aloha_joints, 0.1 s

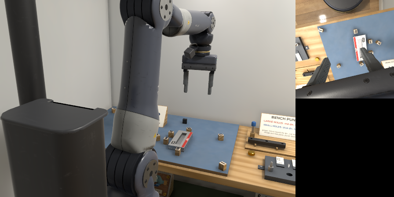R joints 7 16 76 0 88 -15, 465 -47 270, -1 0 -100, -15 99 0, 70. Torso joints 477. Base. Camera -446 -283 537, 86 40 -31, 42 -91 0
[0.116, 0.288, 1.329, 0.000, 1.531, -0.267, 0.64, 0.477, 0.000, 0.000, 0.000]

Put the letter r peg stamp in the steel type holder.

[0.054, 0.447, 1.251, -0.001, 1.441, -0.318, 0.64, 0.477, 0.000, 0.000, 0.000]
